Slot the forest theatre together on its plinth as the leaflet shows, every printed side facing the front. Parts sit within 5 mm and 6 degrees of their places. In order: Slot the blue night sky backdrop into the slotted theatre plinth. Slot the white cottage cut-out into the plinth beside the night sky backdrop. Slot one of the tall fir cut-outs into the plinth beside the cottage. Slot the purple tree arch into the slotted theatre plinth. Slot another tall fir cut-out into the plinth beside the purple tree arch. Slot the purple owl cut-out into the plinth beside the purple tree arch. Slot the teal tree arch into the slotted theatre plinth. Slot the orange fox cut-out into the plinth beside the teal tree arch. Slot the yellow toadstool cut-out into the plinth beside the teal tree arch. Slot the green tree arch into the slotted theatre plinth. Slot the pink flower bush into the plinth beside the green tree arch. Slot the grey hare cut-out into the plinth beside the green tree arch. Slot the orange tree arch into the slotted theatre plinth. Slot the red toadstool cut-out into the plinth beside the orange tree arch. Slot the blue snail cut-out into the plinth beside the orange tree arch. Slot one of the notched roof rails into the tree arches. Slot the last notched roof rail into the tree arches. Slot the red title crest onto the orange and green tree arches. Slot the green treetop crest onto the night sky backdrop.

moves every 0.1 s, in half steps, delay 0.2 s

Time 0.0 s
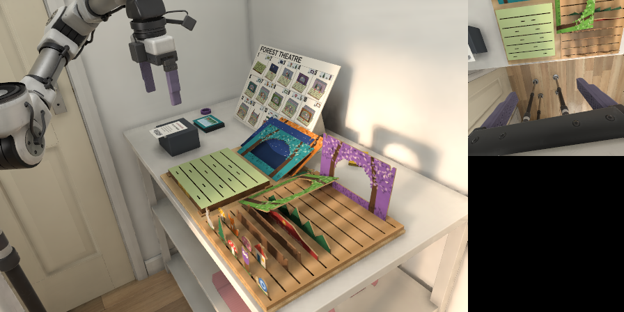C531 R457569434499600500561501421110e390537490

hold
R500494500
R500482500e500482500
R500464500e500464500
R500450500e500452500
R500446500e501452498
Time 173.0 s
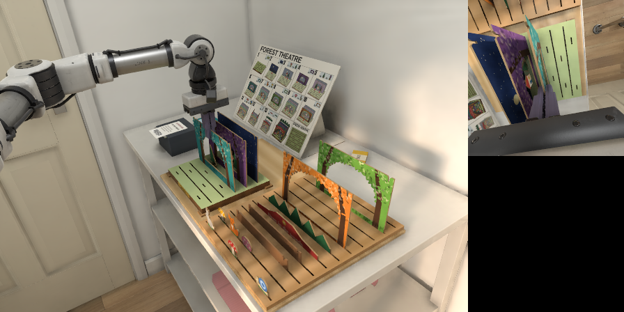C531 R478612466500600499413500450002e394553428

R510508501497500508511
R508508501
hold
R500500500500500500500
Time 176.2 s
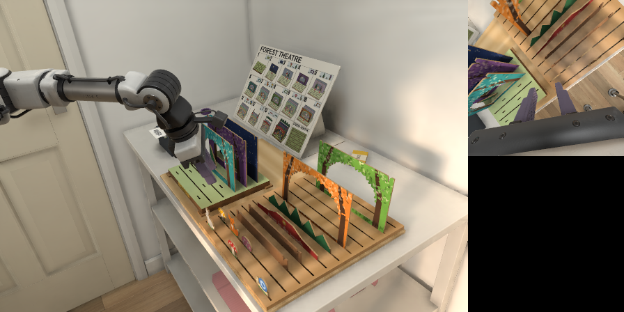C531 R481613416531593517508516402035e373555423

R508530455495468481500
R512534461493468481500
R516538470492470483500
R520544487494476485500
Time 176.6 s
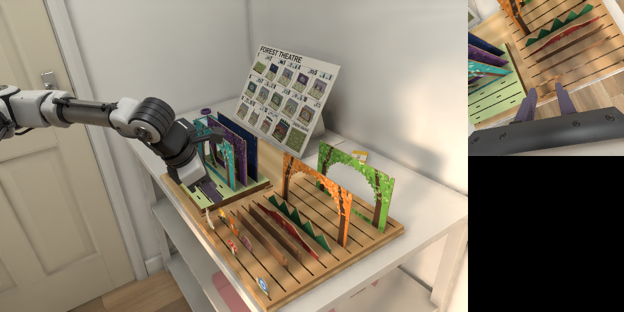C531 R483619406539590522533509406035e374565423

R521546497495484489500
R514530502e507522497
hold
R500500502
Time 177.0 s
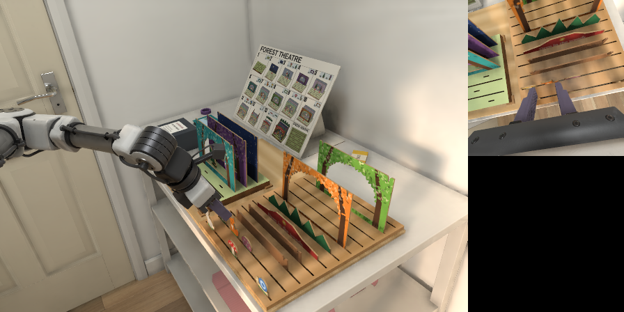C531 R487628403544586525549500413035e376577422

hold
hold
hold
hold
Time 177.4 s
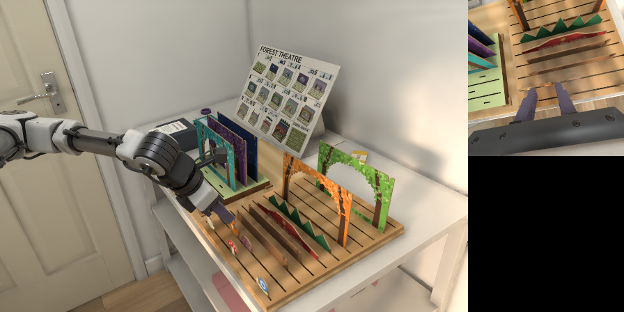C531 R487629403544586525550499413035e377577422

hold
R500500502
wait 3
R506510503
R511522506
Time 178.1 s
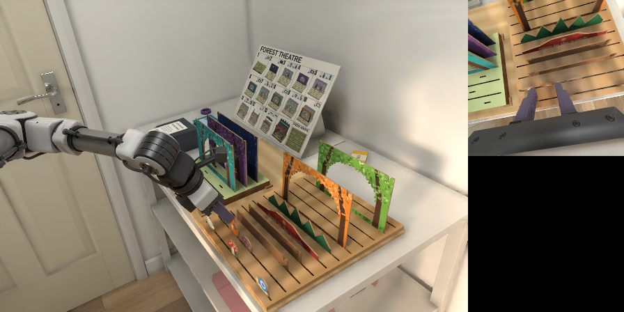C531 R487629403544586525550499413035e376577422

R513526506
R511520506
R507516505
R505514505
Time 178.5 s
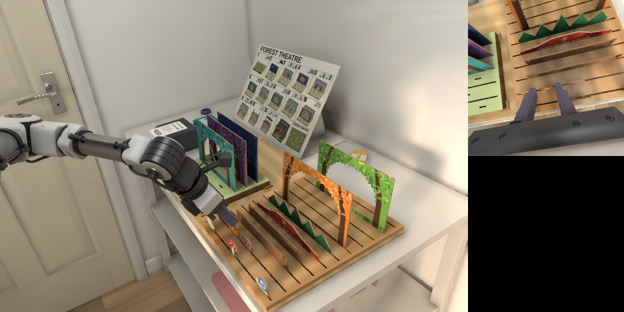C531 R489633404544586525550499413035e378579422

R504510503
hold
hold
R500498500500498500465
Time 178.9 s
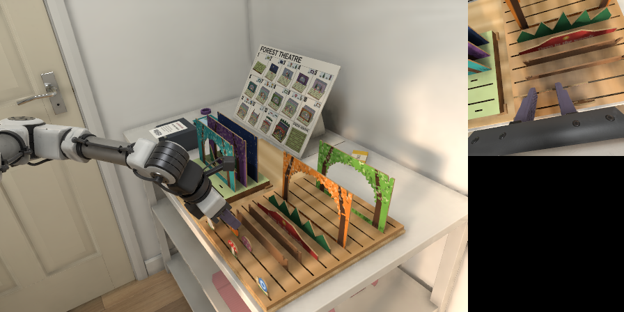C531 R490636405544586525550499413035e379581422

hold
R500500500500500500500
hold
R500498500
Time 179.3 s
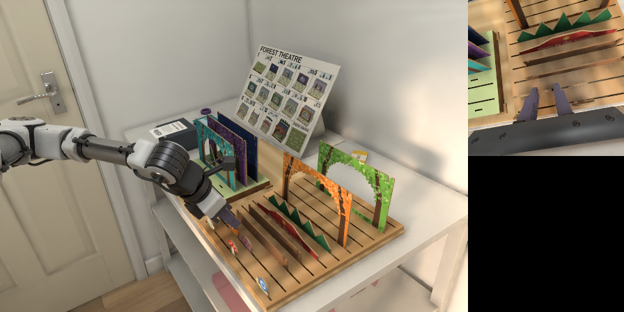C531 R490636405544586525550499414027e379581422

R500484500
R500468500
R499450506e497468508
R496440514e493458507
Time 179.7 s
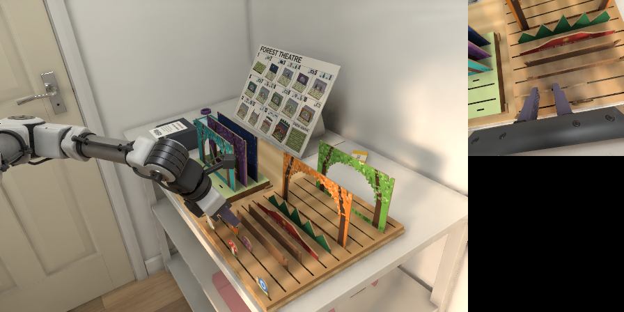C531 R490633405544586525550499413026e379580422

R487436533502500502500
R478440553504500503500
R469454576506500503500
R464472594506500503500e444470484
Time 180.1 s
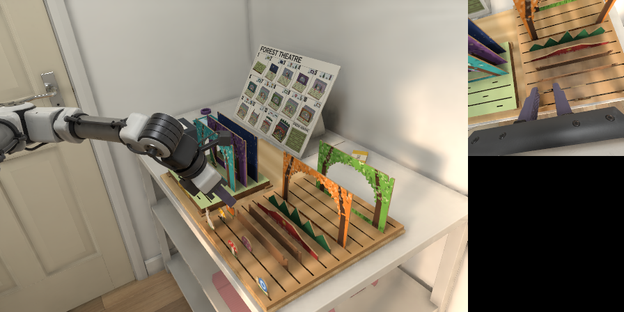C531 R489621409544586526550501413026e377573423

R459492601506500503500e444478480
R457506603e449488479
R459518603506500503500e460502480
R463524604506500503500e474502486
